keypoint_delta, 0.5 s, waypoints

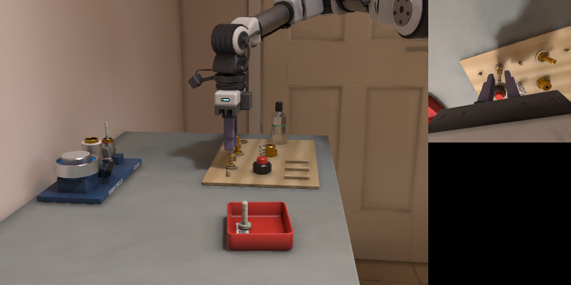R 31 293 1087, -1 100 0, 22 0 98, 23. Base. Camera 360, 0 26 97, 100 2 0

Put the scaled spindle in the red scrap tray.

R435451510501501499501501499 B500500500
